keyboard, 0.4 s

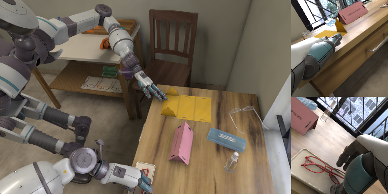R -102 758 251, 22 97 -13, 95 -24 -21, 48, tips 21 24 153, 30 92 155, 6 92 154. L -68 839 805, 7 95 -31, -75 26 61, 35, tips 73 -128 91, 37 -177 119, 6 -189 126. Base. Camera 1548, -7 71 70, 100 10 0

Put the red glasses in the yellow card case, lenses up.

R> a1 f3 x1 thumb 0 1 0 index 0 -2 0 L> x15 middle 0 2 1
